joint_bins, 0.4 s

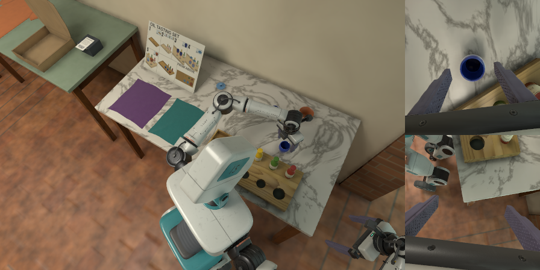R joints 139 69 -115 88 -49 104 -70, 399 -350 220, -4 42 -91, 100 9 0, 128. L joints 108 17 -100 75 -79 86 53, 556 72 88, 14 0 -99, -6 -100 0, 82. Torso joints 224. Base. Camera -59 -219 1246, 22 43 -87, 83 -55 -6

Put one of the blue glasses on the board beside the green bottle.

128 128 128 128 128 128 128 255 120 131 124 136 121 118 132 150 128 128 128 128
